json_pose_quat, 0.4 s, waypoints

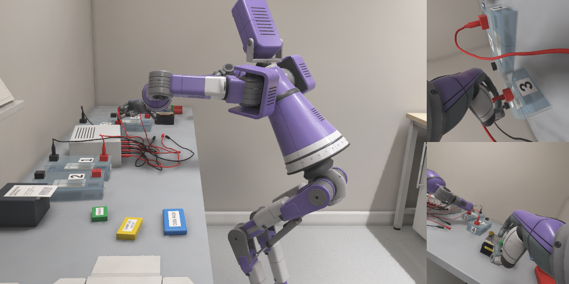R 600 -264 152, 11 55 -83, 66 58 48, 10, tips 17 29 107, 18 65 108, 7 44 74, -10 40 66. L 711 217 94, 65 66 -37, -71 70 -1, 2, tips 18 -34 106, 18 -58 109, 6 -44 64, -10 -43 56. Base. Camera -608 1591 518, 49 -83 -27, -85 -52 4
{"right": {"position": [0.600, -0.264, 0.152], "rotation": [0.052, -0.353, -0.888, -0.291], "gripper": 0.010, "thumb": [0.017, 0.029, 0.107], "index": [0.018, 0.065, 0.108], "middle": [0.007, 0.044, 0.074], "ring": [-0.010, 0.040, 0.066]}, "left": {"position": [0.711, 0.217, 0.094], "rotation": [0.517, -0.323, 0.763, 0.215], "gripper": 0.002, "thumb": [0.018, -0.034, 0.106], "index": [0.018, -0.058, 0.109], "middle": [0.006, -0.044, 0.064], "ring": [-0.010, -0.043, 0.056]}, "base": [0.000, 0.000, 0.000]}

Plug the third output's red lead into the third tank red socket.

{"right": {"position": [0.600, -0.263, 0.152], "index": [0.018, 0.064, 0.108]}, "left": {"position": [0.706, 0.213, 0.099], "rotation": [0.516, -0.325, 0.762, 0.215], "gripper": 0.012, "thumb": [0.018, -0.028, 0.106], "index": [0.017, -0.066, 0.108], "middle": [0.006, -0.044, 0.066], "ring": [-0.010, -0.042, 0.059]}}
